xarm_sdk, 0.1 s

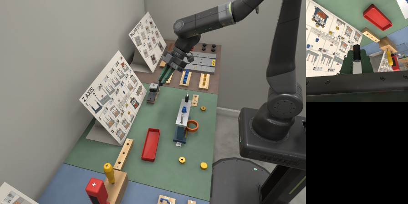R 561 -13 256, 41 49 -77, -77 64 0, 15. Base. Camera 388 728 811, 21 -71 -67, -96 -27 -2
arm.set_servo_cartesian([561.2, -13.1, 255.7, -179.8, 39.9, -129.9])
arm.set_gripper_position(113)
base.move(0.0, 0.0, 0.0)

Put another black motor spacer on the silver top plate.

arm.set_servo_cartesian([520.8, 24.7, 252.6, -180.2, 39.9, -130.0])
arm.set_gripper_position(0)
base.move(0.1, 0.1, 0.0)
